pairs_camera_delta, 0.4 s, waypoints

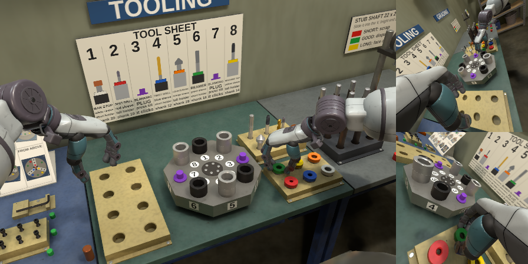R 263 111 1079, 4 82 58, -83 -29 47, 32, tips 22 32 153, 34 84 154, 8 85 154. L -243 83 803, 3 82 57, -59 48 -65, 56, tips 21 -20 153, 34 -96 155, 9 -96 155. Base. Camera 766, -4 -82 -57

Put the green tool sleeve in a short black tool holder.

R: position x=+0 y=-13 z=-9 grip=-15 thumb thumb_x=+2 thumb_y=+21 thumb_z=-5 index index_x=-2 index_y=-12 index_z=-3 middle middle_x=+0 middle_y=-11 middle_z=-3 | L: position x=+0 y=+0 z=+0 thumb thumb_x=+0 thumb_y=+0 thumb_z=+0 index index_x=+0 index_y=+0 index_z=+0 middle middle_x=+0 middle_y=-1 middle_z=+0 | base forward=+0 left=+0 turn_left=+0.0
